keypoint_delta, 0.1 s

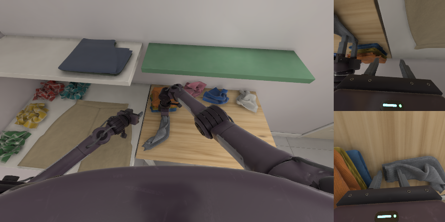R -9 740 406, -1 99 -14, -9 -14 -99, 41. L -188 643 389, 20 65 74, -96 -1 27, 60. Base. Head 0 58. Camera 756, 0 85 53, 100 0 0

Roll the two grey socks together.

R500502499499500496500502505 L500500500 B500500500
